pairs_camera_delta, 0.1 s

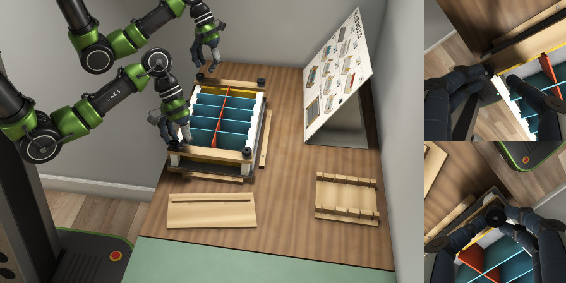R -101 -1 1358, -4 73 68, -71 -50 49, 17, tips 0 -19 145, 12 20 147, -12 12 145. L -20 -248 1592, -4 74 68, 70 50 -50, 30, tips 0 23 145, 12 -23 146, -12 -24 146. Base. Camera 1833, 0 -76 -64

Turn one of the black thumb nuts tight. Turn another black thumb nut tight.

R: position x=-3 y=-2 z=-6 rotation rx=+0.2 ry=-2.2 rz=-1.2 grip=+5 thumb thumb_x=+0 thumb_y=-3 thumb_z=+0 index index_x=+0 index_y=+4 index_z=+0 middle middle_x=+0 middle_y=+4 middle_z=+0 | L: position x=+69 y=+2 z=-15 rotation rx=-1.6 ry=-9.8 rz=-10.8 grip=-1 thumb thumb_x=+0 thumb_y=+2 thumb_z=+0 index index_x=+0 index_y=-1 index_z=+0 middle middle_x=+0 middle_y=-1 middle_z=+0 | base forward=+0 left=+0 turn_left=+0.0
